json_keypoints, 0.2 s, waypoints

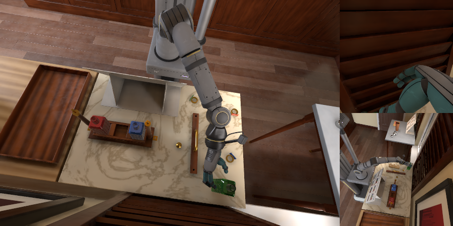R 671 258 230, 48 59 -65, 77 -64 0, 54, tips 13 6 105, 18 73 105, 4 73 105. Base. Camera 705 44 802, -39 2 -92, -13 99 8
{"arm": {"points": [613.3, 187.2, 308.1, 642.2, 281.1, 229.9, 699.4, 234.0, 229.7], "thumb": [12.6, 6.0, 104.9], "index": [18.0, 72.7, 105.5], "middle": [3.8, 72.5, 105.3]}, "base": [0.0, 0.0, 0.000]}

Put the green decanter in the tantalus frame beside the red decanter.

{"arm": {"points": [622.2, 228.8, 272.5, 643.2, 325.6, 195.4, 704.7, 283.5, 195.2], "thumb": [12.6, 5.4, 104.9], "index": [17.9, 73.2, 105.3]}}
